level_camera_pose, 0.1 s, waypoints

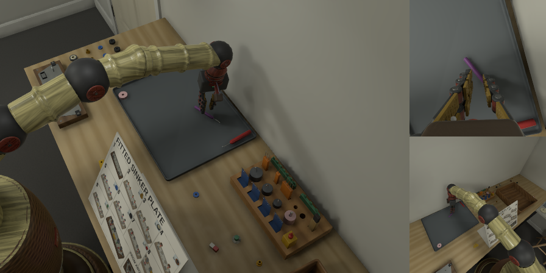R -1 1136 953, -14 98 11, 97 11 23, 22. Base. Camera 1196, -1 81 58, 100 1 0
R500784488486598511597511523022 B500500500

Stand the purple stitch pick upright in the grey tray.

R500785488483598514568501574022 B500499500
